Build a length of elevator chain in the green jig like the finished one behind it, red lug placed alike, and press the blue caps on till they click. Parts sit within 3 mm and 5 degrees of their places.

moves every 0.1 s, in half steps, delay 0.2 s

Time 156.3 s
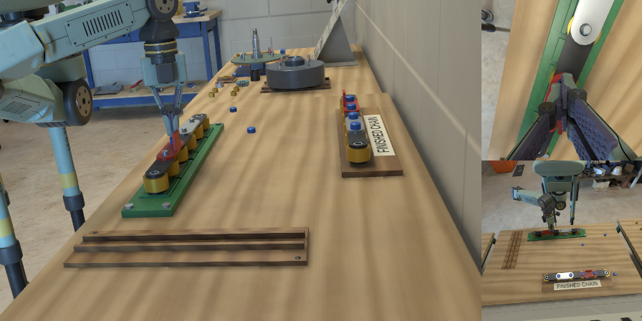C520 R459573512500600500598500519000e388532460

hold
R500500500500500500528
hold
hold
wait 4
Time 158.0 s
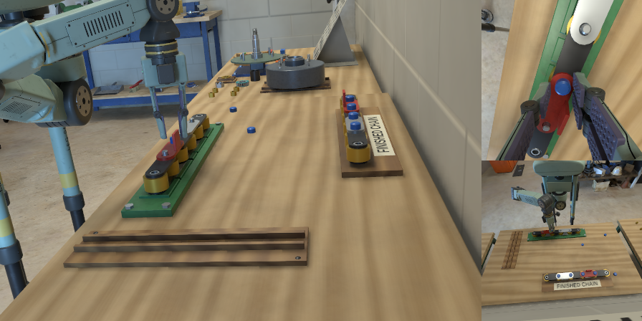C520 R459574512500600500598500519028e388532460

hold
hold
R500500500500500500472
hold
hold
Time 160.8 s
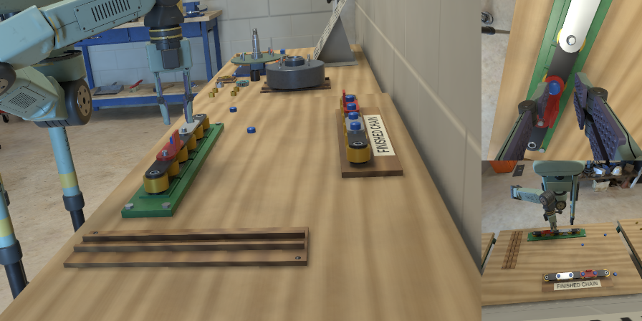C520 R464567520500600500598500519032e400524463

R562530587e626516524
R562532589e625524530
R560532587e611512541
R560532587e603506549
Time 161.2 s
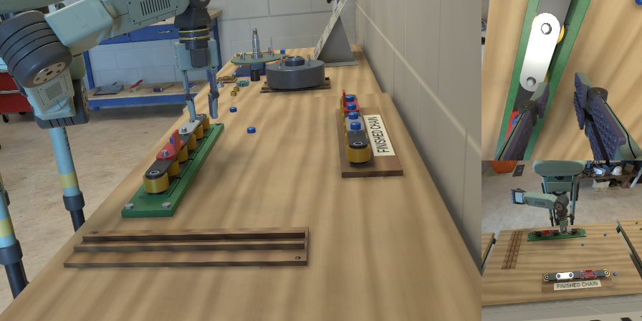C520 R475571536499600500598501519032e418524467

R560530587e606524553
R560530587e600530556
R560532587e592522564
R550526571
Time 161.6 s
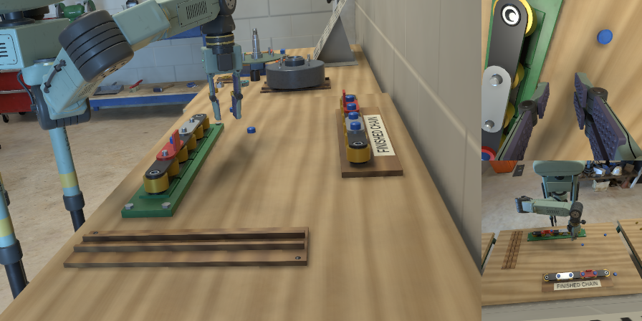C520 R487577553499600499598501519032e441527477

R538520553
R523512530
hold
R502500502
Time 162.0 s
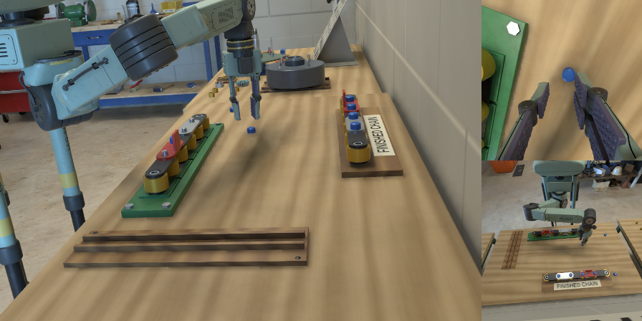C520 R498583569499600500598501519032e457530490

hold
R500504500
R500520498
R500536498
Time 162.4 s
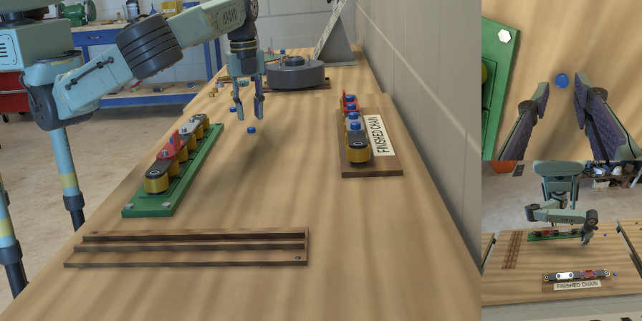C520 R498583570500600500598500519032e457530490

R502540500
R500532500
R500518500
hold
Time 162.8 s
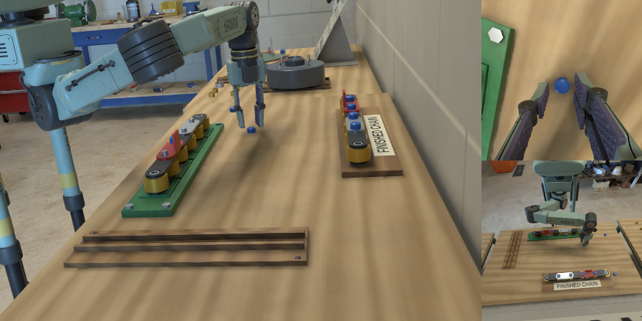C520 R499590569500600500598500519032e458533489

hold
hold
R500500500500500500468
hold
hold
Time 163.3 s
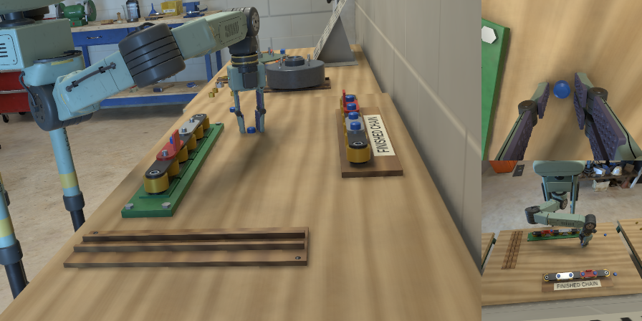C520 R499591569500600500598500519032e458533489

hold
hold
hold
hold
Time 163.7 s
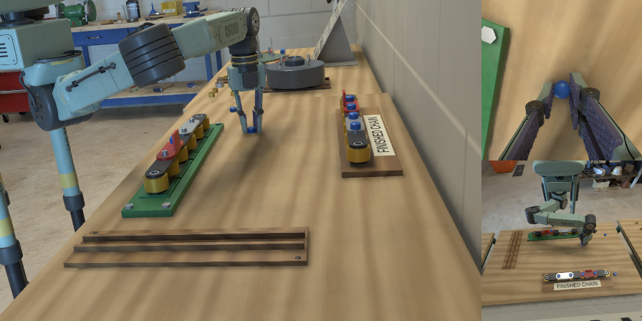C520 R499591569500600500598500519020e458533489

hold
R495486497
R488462492
R468444482
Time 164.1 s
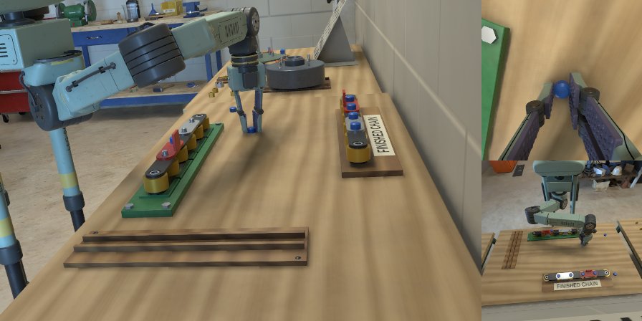C520 R498591569500600500598500519019e458533489

R444438469
R425440455
R413446449
R409454448
